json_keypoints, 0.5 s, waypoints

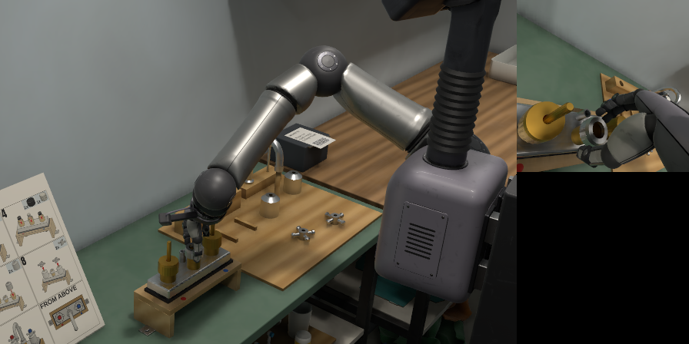R 467 56 129, 0 -1 -100, 69 -72 0, 44, tips 13 11 104, 20 67 105, 5 67 105, -8 34 55. Base. Camera -210 1127 928, 41 -79 -45, -87 -49 7
{"arm": {"points": [466.6, 56.6, 249.3, 444.6, 78.9, 129.2, 488.6, 32.9, 129.4], "thumb": [12.6, 10.8, 104.5], "index": [19.9, 67.1, 104.9], "middle": [5.1, 67.2, 105.0], "ring": [-8.1, 34.0, 55.1]}, "base": [0.0, 0.0, 0.000]}

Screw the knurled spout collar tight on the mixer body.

{"arm": {"points": [467.1, 55.8, 249.2, 436.1, 44.8, 129.4, 496.6, 65.9, 129.0], "thumb": [12.4, 10.9, 104.5], "index": [19.9, 67.3, 104.9], "middle": [5.0, 67.3, 104.9], "ring": [-8.1, 34.0, 55.3]}}
